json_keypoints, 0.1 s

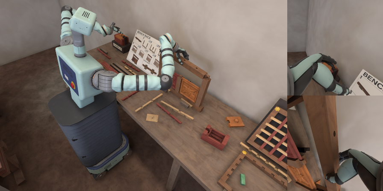R 603 -341 319, 0 -59 -81, 100 1 -1, 30, tips 14 18 104, 21 61 105, 6 61 105. L 562 339 301, 84 -23 -50, -26 -96 0, 70, tips 13 2 104, 20 -80 105, 6 -80 105. Base. Camera -235 -897 1001, 45 53 -72, 76 -66 0
{"right": {"points": [603.6, -270.3, 415.3, 577.9, -341.5, 318.9, 628.2, -341.2, 318.4], "thumb": [13.8, 17.8, 104.5], "index": [20.6, 60.7, 105.0], "middle": [6.0, 60.8, 105.1]}, "left": {"points": [461.4, 366.3, 361.0, 549.8, 295.6, 301.0, 573.4, 382.0, 300.9], "thumb": [12.8, 1.8, 104.3], "index": [20.0, -80.4, 105.5], "middle": [5.6, -80.2, 105.3]}, "base": [0.0, 0.0, 0.000]}

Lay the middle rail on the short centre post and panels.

{"right": {"points": [603.0, -271.5, 408.9, 584.7, -344.0, 313.3, 620.3, -343.7, 312.9], "thumb": [15.1, 40.9, 97.4], "index": [19.0, 48.8, 102.1], "middle": [5.5, 50.5, 102.0]}, "left": {"points": [461.1, 366.4, 361.0, 549.6, 295.7, 301.1, 573.2, 382.2, 301.0], "thumb": [12.9, 1.5, 104.3], "index": [20.0, -80.4, 105.4], "middle": [5.6, -80.8, 105.3]}, "base": [0.1, -0.1, 0.000]}
